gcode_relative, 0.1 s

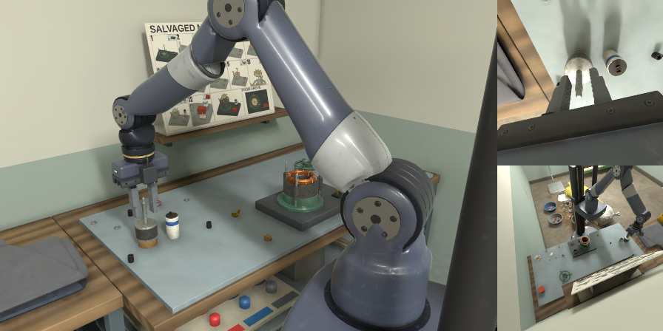R 580 -30 100, 0 0 -100, -33 -94 0, 30. Base. Camera -30 577 514, 46 -82 -35, -87 -49 0

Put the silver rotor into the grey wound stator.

G4 P0
